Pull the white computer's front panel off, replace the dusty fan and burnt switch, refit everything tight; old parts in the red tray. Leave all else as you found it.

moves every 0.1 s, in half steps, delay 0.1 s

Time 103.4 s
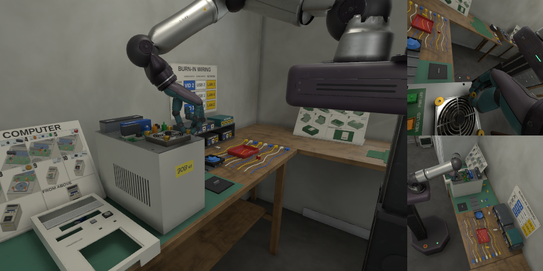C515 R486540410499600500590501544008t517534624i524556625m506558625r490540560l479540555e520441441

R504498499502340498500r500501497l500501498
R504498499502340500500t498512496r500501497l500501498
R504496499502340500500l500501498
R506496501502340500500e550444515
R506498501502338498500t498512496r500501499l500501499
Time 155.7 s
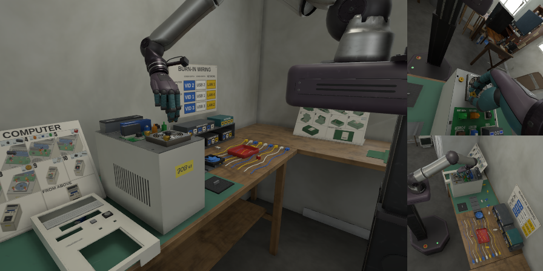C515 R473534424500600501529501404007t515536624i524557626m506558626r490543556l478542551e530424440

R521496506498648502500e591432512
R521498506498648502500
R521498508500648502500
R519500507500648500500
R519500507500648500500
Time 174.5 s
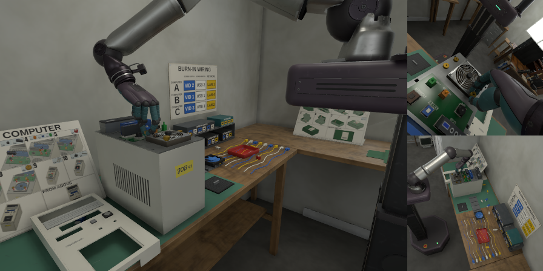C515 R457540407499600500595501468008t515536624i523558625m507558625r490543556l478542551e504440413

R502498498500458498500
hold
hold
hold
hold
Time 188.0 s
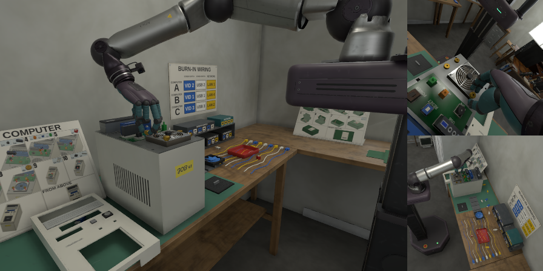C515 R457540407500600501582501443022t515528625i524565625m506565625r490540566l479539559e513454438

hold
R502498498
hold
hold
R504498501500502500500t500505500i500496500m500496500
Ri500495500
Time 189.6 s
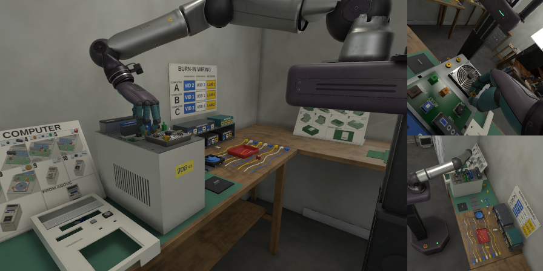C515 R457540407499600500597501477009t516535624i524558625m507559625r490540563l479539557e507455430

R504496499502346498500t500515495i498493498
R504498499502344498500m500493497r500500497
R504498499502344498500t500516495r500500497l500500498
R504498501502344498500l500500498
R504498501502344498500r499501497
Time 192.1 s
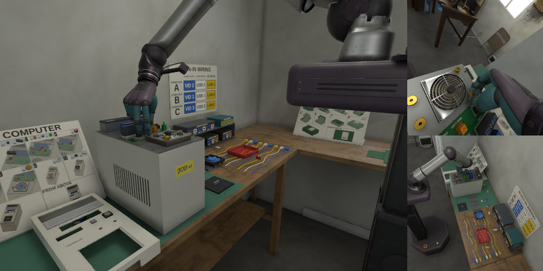C515 R457540407499600500503500400008t515535625i524557625m506558625r490543556l478542551e516429427

R502498500503346496500
R502498498503346496500e434560426
R502496498503350496500
R502496498501364496500
R502496498501384496500e475516447
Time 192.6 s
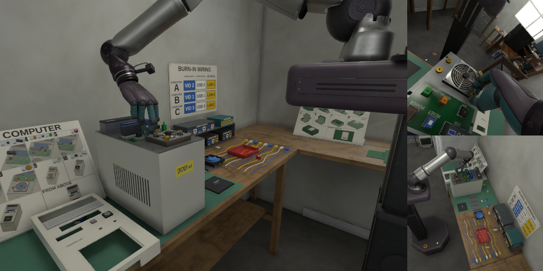C515 R457540407499600500588501452008t514536625i524557625m506559625r490543556l478542551e505440415

R502494498500422498500
R502490498
R504484499
R504482499t501510497i499495498m500495499
R504480501
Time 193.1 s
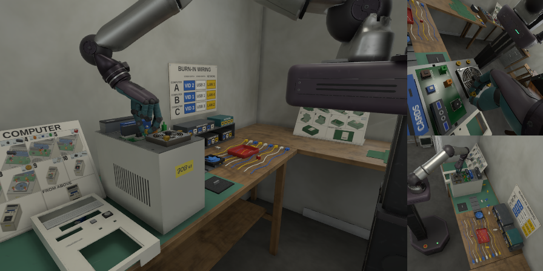C515 R457539407500600500600500493008t514536624i524557625m506559625r490543556l478542551e503439411

R502480500t502510497m500494498
R502484500
hold
hold
hold
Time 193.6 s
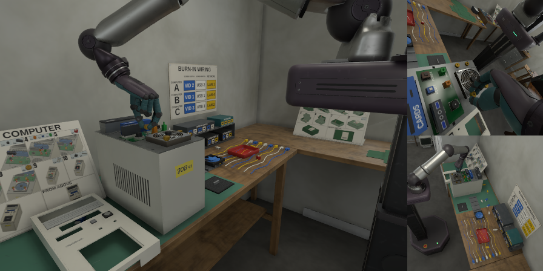C515 R457536407500600500600500493008t514536624i524557625m506560626r490543556l478542551e504438411

R504498501
hold
R504498501500504500500
R504494499500524500500t503510497
R502490498500552500500
R503488494500590500500
R503488492500620500500
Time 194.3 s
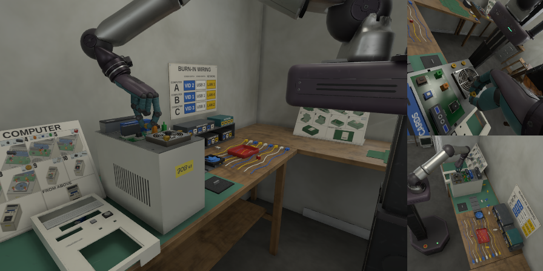C515 R457535407500600500596500471008t515536625i524558625m506559626r490543556l478542551e505438414

R502490490500640502500
R502492488498650502500t502512496i498493498m499493497
R501494484498654502500t503513495m499492496
R501496482498654500500t503514495i498492497
R501496482498654500500m500493497
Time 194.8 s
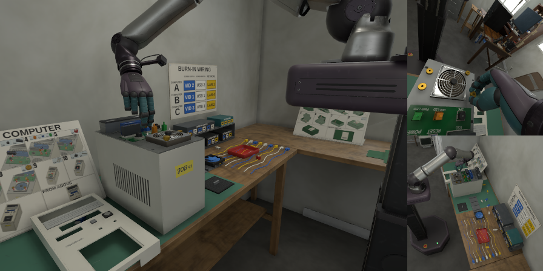C515 R457534404500600501530501405007t515536624i524558626m506558625r490543556l478542551e515429425

R501496484498654502500
R501496484498656502500t502514495
R502496486500656502500e566428495
R504498489500656502500e556440493
R505498493500654502500e548462506
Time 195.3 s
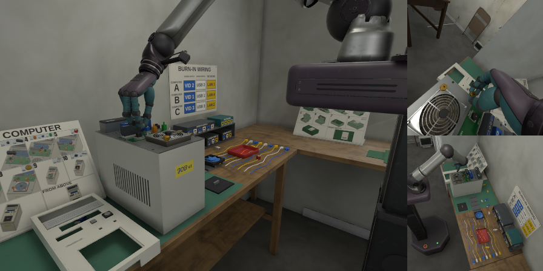C515 R456534400500600500433500426007t515536624i524557625m506558625r490543556l478542551e529415427

R509500495502654500500e537490531
R512502500502654498500e516514535
R514504500502654498500
R510506502502650500500
R508508499502632502500
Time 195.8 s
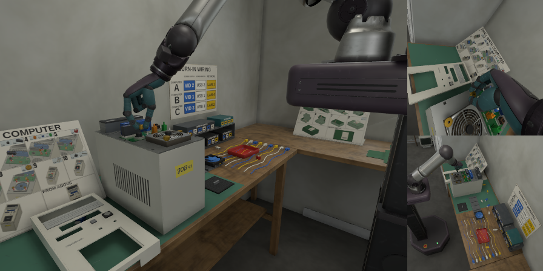C515 R456534399500600499402501521007t515536624i524557625m506558625r490543556l478542551e530415430

R507516497502608500500
R506526499502570500500t501514495
R506536499502538500500
R506540501t501511497i498493498m500494498
R504538501t501509497i498494498m500495498
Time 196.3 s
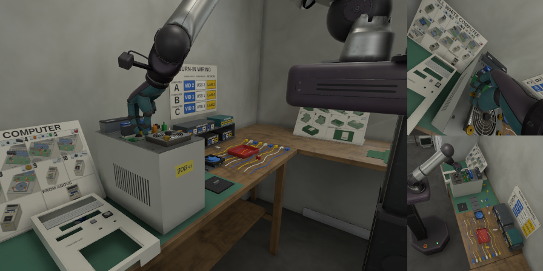C515 R456540399500600499424500564007t515536624i524557625m506559625r490543556l478542551e521421425

R504532501502502500500
R502524498e483524505
R502516500
hold
hold
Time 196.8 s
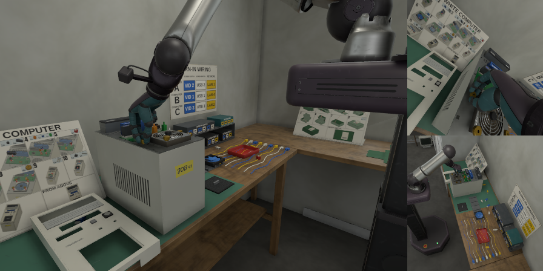C515 R456545399500600500424500565008t514535624i523557625m506558625r490543556l478542551e518425425

hold
Rt501508498i499496499m500497499
Rt500503500i500499500m500499500
Rt500499500i500501500m500501500
R504498501t500497500i500503500m500503500
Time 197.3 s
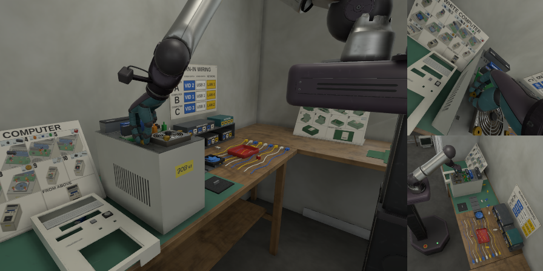C515 R456545399500600500424500565009t514535625i524558626m506559626r490543556l478542551e518425425

R504486499t500494500i500505500m500505500
R504470499t501492500i500508500m500508500r500499502l500499504
R504450499m500506500r500498506l500499503
R504442501500504500500t501497500i500504500m500503500r500499504l501498506
R508450499500526500500i500501500l500500503
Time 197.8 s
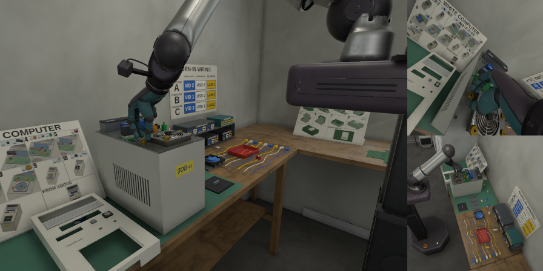C515 R456539399500600500424500565026t515526625i524567626m506567626r490541561l478540554e521421425

R513464496500556500500t500501500m501499500r500500502l500500503
R522476492500594500500l500500502
R530484489500626500500r500500502
R543490485500646500500r500500502
R550494482500656500500r500500502l500500501
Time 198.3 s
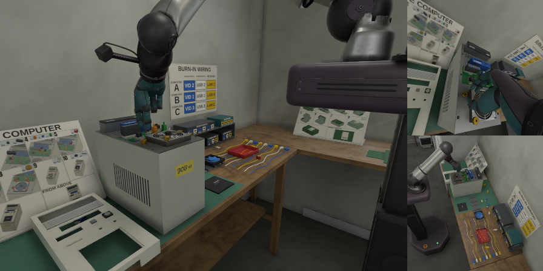C515 R460534398499600500476500597025t515527625i524567626m507566626r490541563l478540558e516422417

R556496481500660498500r500500502
R556498481500660498500
R554498483500660498500r500499501
R547500484500660498500r500499501l501499501
R539500488500662498500
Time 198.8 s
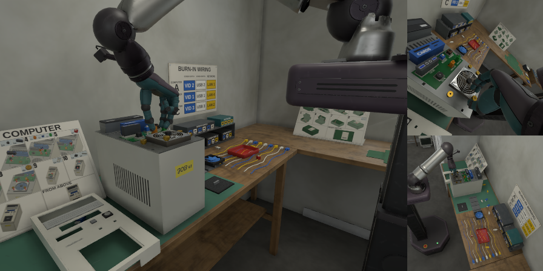C515 R470534395499600500574501567024t515527625i524567626m507566626r490540566l478540559e509430415

R528502491498662498500
R519508495498662500500e522552595
R511516498498658500500e540576631
R506526501498640500500e549594640
R504532503498614498500e550590620
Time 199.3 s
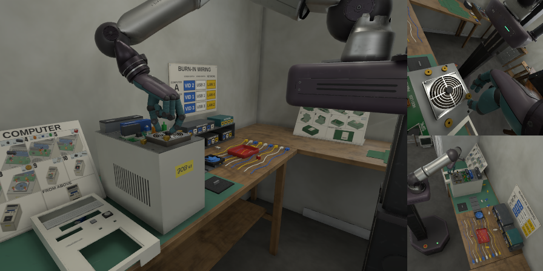C515 R473536394499600501595501468024t515527625i524567626m507566626r490540566l479539560e514440433

R502530502498576500500e538572584
R502522500e524552551
R502512500
hold
R504502501500502500500
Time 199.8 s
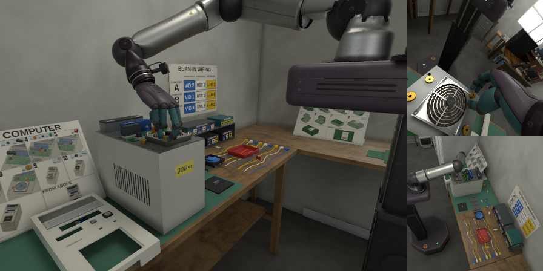C515 R473541394500600500580500439024t515527625i524567626m507566626r490540566l479539560e519450444

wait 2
R502498500
Rt500505500i500494500m500494500
hold
Rt500505500i500494500m500494500
Rt500505500i500494500m500494500
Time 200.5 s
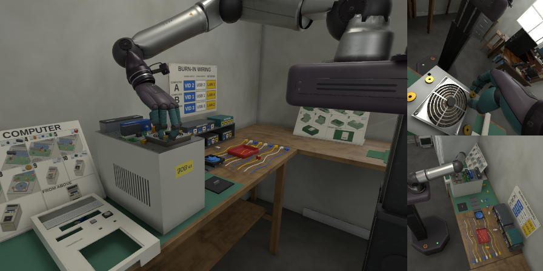C515 R473541394500600500579500439015t515531625i524562626m507561626r490540566l479539560e519450444

Rt500505500i500494500m500494500
Rt500500499m499499500
R504500501500494500500t500506498i499497499m499497498l500500499
R502500500500470500500t501512496i499495497m499495496r500500497l500500498
R502500500500438500500t501514496m500494497l501500497
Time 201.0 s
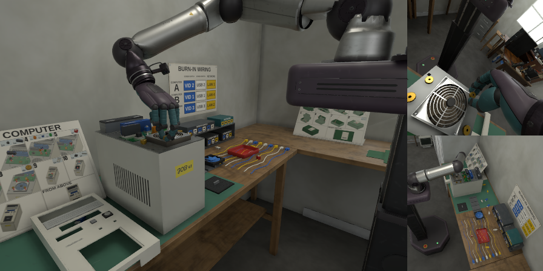C515 R473541394500600500580500440011t515533624i524558626m506558626r490540566l479539559e518450443

R502498498500400500500t501510497m500495498r500500497
R502498498500372500500t501510497r500500497l501501497
R504498499500354500500m500495498r500500497
R504498501502346500500t499511497i498494499m500495498r500500497l500500498
R504498501502342498500t498512496i498494498r500500497l500500498
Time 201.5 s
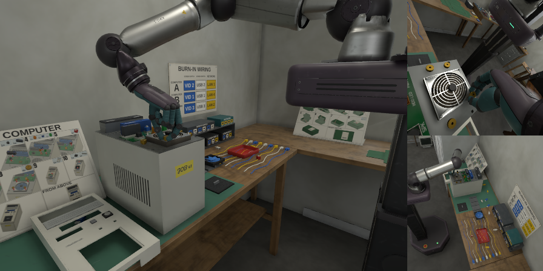C515 R473541394499600499600501509008t517535624i524558625m506557625r490540561l479540555e510449432

R504498501502342498500t498513496l500500498
R502498500502342498500r500501498l500501498
R502498500502342500500r500501498l500501498
R504496501502342500500e524448502
R504498501502342500500
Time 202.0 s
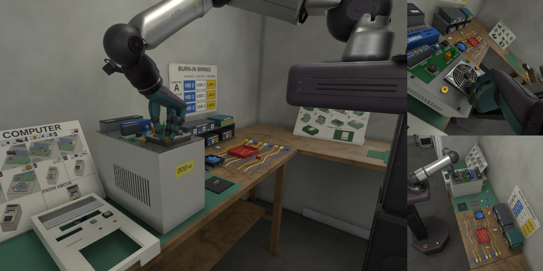C515 R473541394499600500539501592008t516534624i523557625m506557625r491541557l479540552e510440427

R504498501502342498500r499501499l500501499
R504498501502342500500
R504498501502342500500e577446558
R504498501500342500500t499514495r500502499
R504498501500340500500
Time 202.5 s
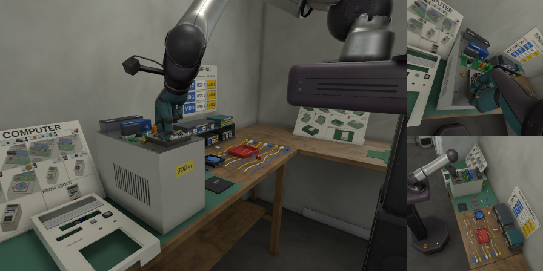C515 R473541393500600500438500578008t516534624i523557625m506557625r490541556l478542551e522429435

R504498501500340500500e607460571
R504498501500340500500
R504498501500342502500
R504498503500342502500
R502498502498344502500
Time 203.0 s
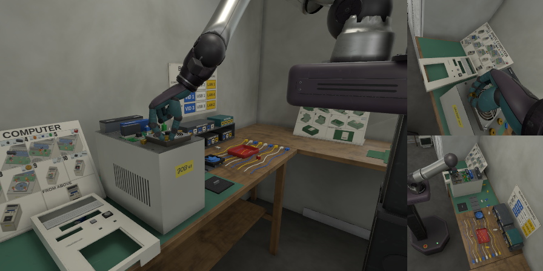C515 R473541393500600501402501482008t516534624i523557625m506557625r490543556l478542551e539421443

R502498502498346500500
R502498502498348500500e456508472
R502498502498346498500t498514495i499496499
R502498502500344498500
R500498502500342498500
